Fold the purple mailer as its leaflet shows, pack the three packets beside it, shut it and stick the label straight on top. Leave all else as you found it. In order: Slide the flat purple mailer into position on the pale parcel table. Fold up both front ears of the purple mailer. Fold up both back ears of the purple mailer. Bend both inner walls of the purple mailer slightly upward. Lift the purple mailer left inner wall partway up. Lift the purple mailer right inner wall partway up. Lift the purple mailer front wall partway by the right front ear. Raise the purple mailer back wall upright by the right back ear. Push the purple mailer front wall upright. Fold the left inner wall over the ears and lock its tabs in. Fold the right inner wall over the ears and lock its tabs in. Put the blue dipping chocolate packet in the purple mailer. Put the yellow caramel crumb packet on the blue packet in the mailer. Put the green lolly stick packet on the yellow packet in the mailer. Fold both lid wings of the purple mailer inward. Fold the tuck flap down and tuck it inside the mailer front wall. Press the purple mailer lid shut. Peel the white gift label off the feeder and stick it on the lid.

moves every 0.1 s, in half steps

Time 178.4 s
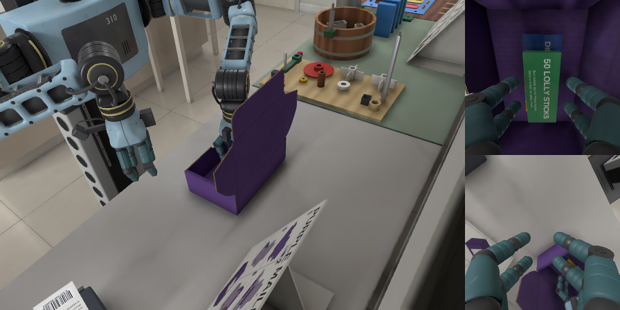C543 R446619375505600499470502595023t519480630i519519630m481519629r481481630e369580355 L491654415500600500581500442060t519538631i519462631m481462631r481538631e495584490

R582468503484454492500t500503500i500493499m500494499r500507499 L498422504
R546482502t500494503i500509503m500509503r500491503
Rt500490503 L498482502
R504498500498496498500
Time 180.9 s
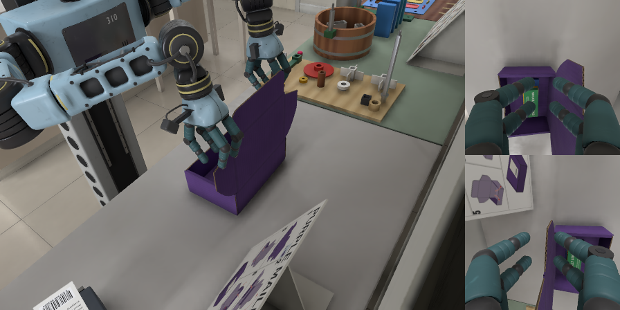C543 R483614374517598487422522558030t519477631i519523631m481523631r481477631e400576365 L514618442512599491582484445025t519522631i519480631m481481630r481519631e500569522

L572466483494498488500
L586478455494496490500
L572488455496498492500i500499500
L544494472
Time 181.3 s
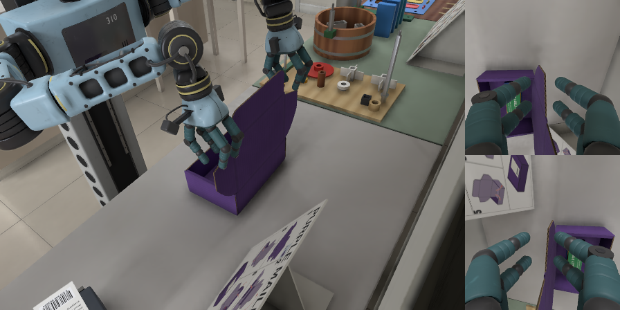C543 R483614373518597487422522558030t519477631i519523631m481523631r481477631e400577365 L526615437517598489582480446030t519523631i519477631m481478631r481522631e499569518

L516496488498500496500
hold
hold
hold
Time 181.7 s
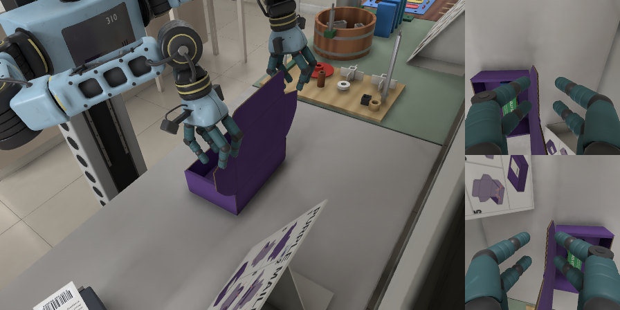C543 R483614374518597487422522558030t519477631i519523631m481523631r481477631e400577365 L527614436518598488582478446030t519523631i519477631m481477631r481523631e499569517

hold
hold
R498500500 L496500500
L496500500
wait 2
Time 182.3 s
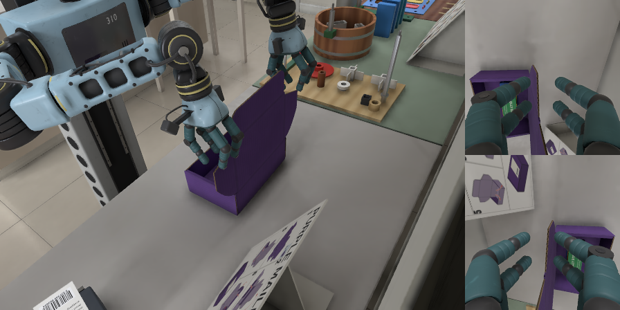C543 R483614373518597487422522558030t519477631i519523631m481523631r481477631e400577365 L527615435518598488582478446030t519523631i519477631m481477631r481523631e499569517

hold
R496518504t500504500i500495500m500495500r500505500 L496518502t500496500i500505500m500505500r500494500e500500500
R496536508500502500500 L492536502500502500500
R496550508t500504500i500494500m500495500r500505500 L492548502t500496500i500505500m500505500r500494500
R498550506t500504500i500495500m500495500r500505500e498514498 L494550500t500496500i500505500m500505500r500494500
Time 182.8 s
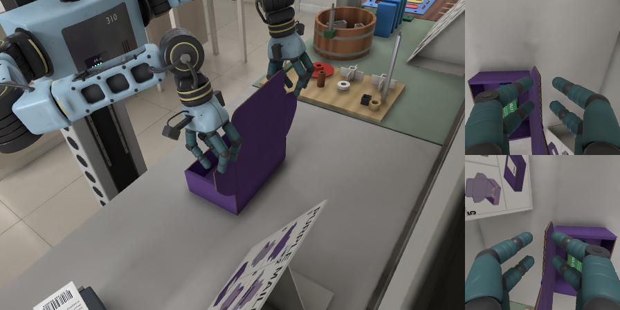C543 R483619374518597487422522559022t519481631i519518631m481519631r481481631e399579365 L527619436518598488581478446022t519519631i519481631m481482631r481517631e500569517

R500544504t500504500i500495500m500495500r500505500e502514500 L496544500t500496500i500505500m500505500r500494500
R500536502t500504500i500495500m500495500r500505500e502514500 L496536500t500496500i500505500m500505500r500494500
R498524502t500504500i500495500m500495500r500505500e502512500 L496526500t500496500i500505500m500505500r500494500
R498516502t500504500i500495500m500495500r500505500e500506500 Lt500496500i500505500m500505500r500494500
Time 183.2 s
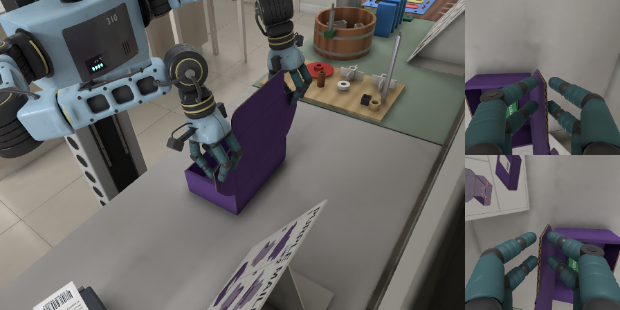C543 R483625375518597486422522559011t519486631i519513631m481513631r481487631e399581364 L526625435518598488581478446011t519514631i519487631m481487631r481511631e500572517

Rt500504500i500495500m500495500r500505500 L498506500t500496500i500505500m500505500r500494500
Rt500504500i500495500m500495500r500505500 Lt500496500i500505500m500505500r500495500
R498498502502504498500t500504500i500494500m500495500r500505500 L498500502500496500500t500496501i500505500m500501500r500499500
R496498502502512498500t500504500m500499500r500503500 L496500502498488500500t500496500i500505499r500500499
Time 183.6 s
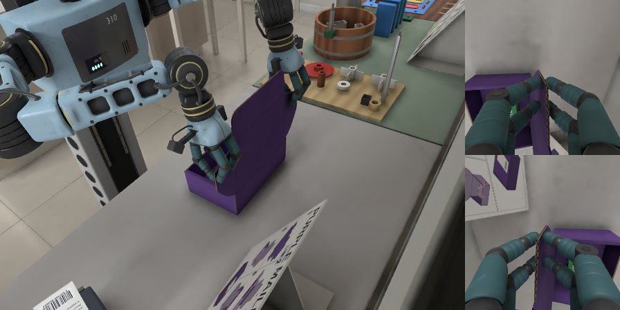C543 R483626375518597487423522559002t519490631i519508632m481509631r481491632e399581364 L526626435518598488581478446002t519510631i519492632m481491632r481508632e500572517

R492498506506530496500t500503498i500494497m500494497r500507497 L490500506494472502500t500499500i500502499m500503499r500496498
R486500512508546494500t500511494i500483490m500482490r500518490 L482500510492454504500t500492496i500513494m500515494r500484493
R480500520512562492500t500518490i500473482m500471482r500527482 L474500512488440508500t500485492i500523487m500526486r500474486
R478500526512570490500t500520489i500472481m500469480r500529481 L468500512486430510500t500480488i500529480m500532479r500469479
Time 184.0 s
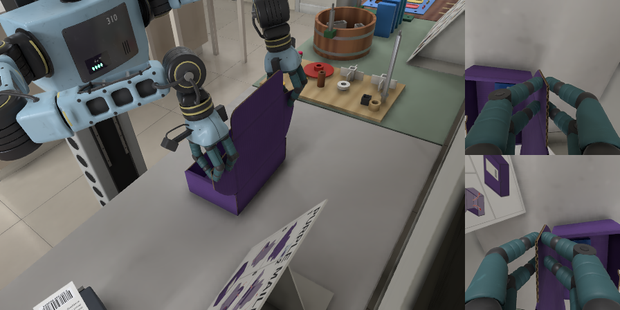C543 R482626376518597487437522575000t519491630i519505630m481508631r481494631e398581364 L525626436519597488591478464000t519508631i519494631m481491631r481505631e500572519

R476500532514578490500m500470480 L464500510486422510500i500528481
R478500536516584488500i500474483 L460502508484416510500i500527482r500470480
R480502540516588488500 L456502504484412512500
R484504542518590486500t500518490i500474482e502504504 L454504500482410512500e500496498
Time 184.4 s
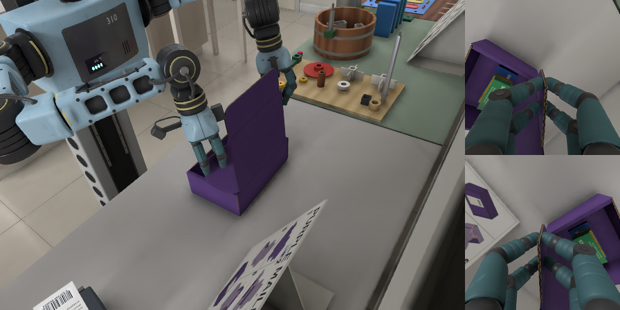C543 R478627381517598486476518595000t519492630i519504630m481507631r481494631e397583363 L519627438519598488598482508000t519508630i519495630m481492631r481505631e500572521

R486506544518590486500 L452506496482408512500e500496496
R490506546518590486500 L452508494482408512500e500496492
R492508548518588486500 L452510488482412512500e500498488
R496510548518584488500 L454510486482416512500
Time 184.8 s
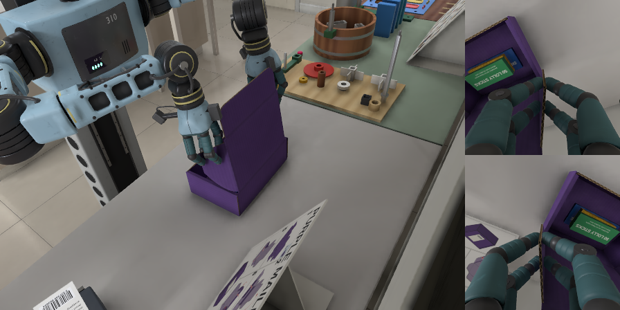C543 R477628386517598486520511597000t519492629i519505630m481507631r481494631e398583363 L513628438519598489586489551000t519508630i519495630m481492631r481505631e500572520

R496510544516576486500 L458512488482424510500
R494512538512566484500 L462514492480434508500
R488518532504546480500 L466518500480454498500
R482522528496526478500 L468524508480474490500
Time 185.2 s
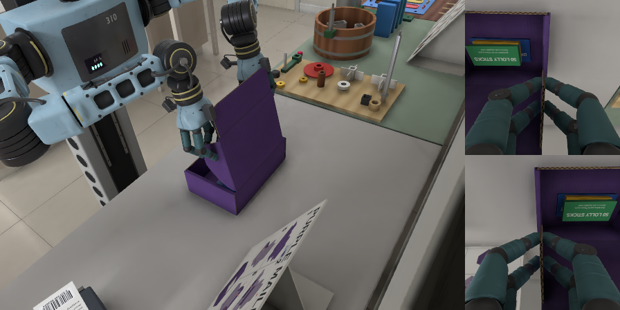C543 R476630393520597485561500579000t519492629i519505630m481506630r481493631e399585364 L507630436520597486555501583000t519507630i519495631m481493631r481505631e500572520

R478528524490510476500 L470528512480490482500
R476530522486502474500 L470532514482498480500
R476534520486500474500 L470536514482502478500e506576534
R478538518484498474500e482512494 L472540514482502478500e504624532
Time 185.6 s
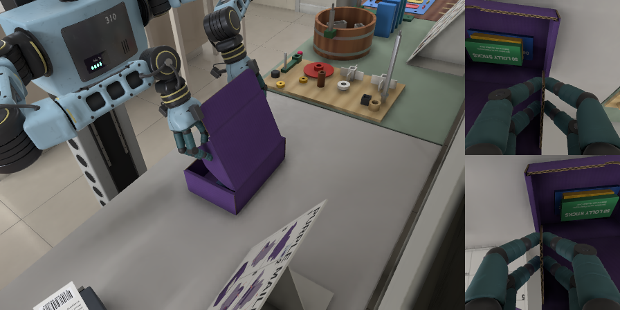C543 R472633396533592477565496576000t519492629i519505630m481506630r481493630e395588362 L503633438532592477551504586000t519507630i519494631m481493631r481506631e500575525

R480540518484498476500e482520492 L476542514482502478500e496654534
R482542516484498476500 L480542514482500478500e484648528
R484540514486498478500t500517491i500472481m500473482r500529481 L482542512484500478500e478624526
R486538514486496480500 L486540510486500480500e474602524
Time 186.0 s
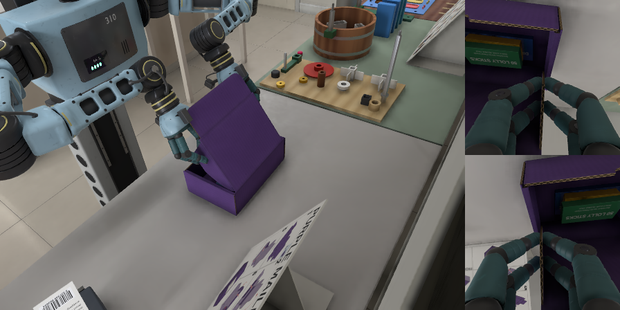C543 R470638398545584468564495576000t519492629i519505630m481505630r481493630e392591361 L500638440543584468552506585000t519507630i519494631m481493631r481505631e499597531

R490530510492496488500 L490532506492502486500e480568516
hold
R498514504500498500500 Lt500483490i500529480
L498510500
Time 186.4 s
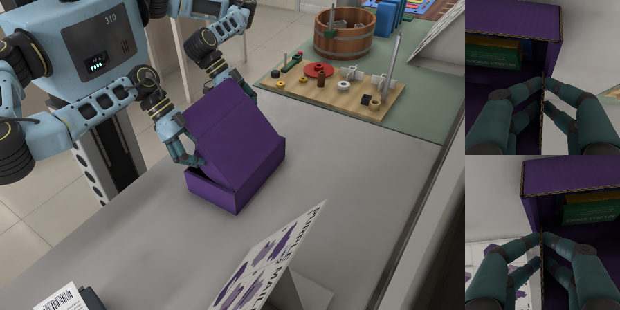C543 R468641399552577464563493577000t519492630i519505631m481505630r481493630e391593360 L499641441551577462552507585000t519507630i519494631m481493631r481505631e497605533

hold
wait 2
Lt500491496i500516492m500516492r500484492
L498508500t500499500i500501500m500499500r500499500
Lt500502500i500498500m500498500r500502500
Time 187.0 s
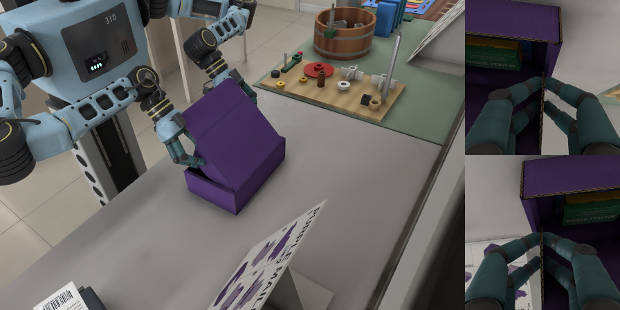C543 R468641399553577464563493577000t519492630i519505631m481505630r481493630e391593360 L498641441551577462553507585000t519509631i519493632m481491631r481506631e497606533

Lt500504500i500496500m500496500r500504500
Lt500511500i500487499m500489500r500513500
Lt500526500i500476499m500478500r500527499
Lt500537499i500468500m500469500r500537498
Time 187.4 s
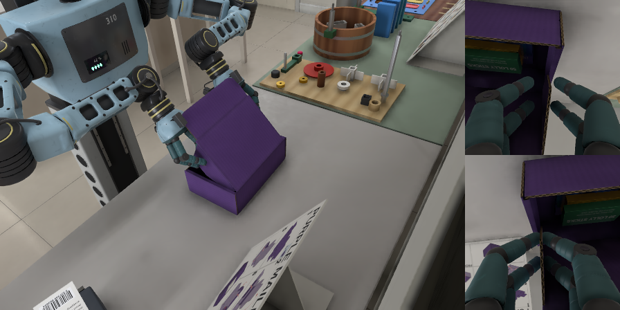C543 R469641399553577464563493577000t519492630i519505631m481506630r481494629e391593360 L498642441550579463553506585035t519528631i519477631m481477631r481525631e497606533

R498506502r500528483 L498500500500500500500t500528499i500473500m500473500r500528499
Lt500512500r500516500
hold
Lt500498501r500502501
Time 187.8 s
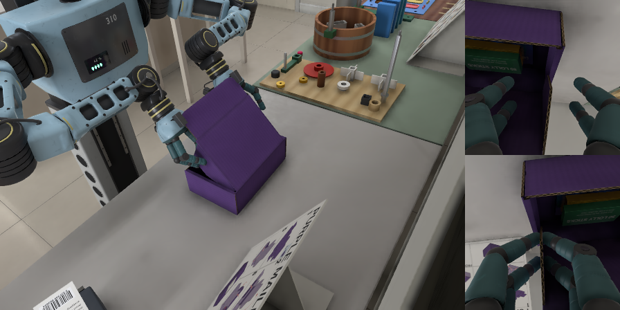C543 R469641399553577464563493577000t519492630i519505631m481506630r481494629e391593360 L498642441550579463553506585075t519547631i519455631m481455631r481547631e497606533

hold
L498498500i500499500
hold
L496496502
L492496504502502500500
L486490510504504500500
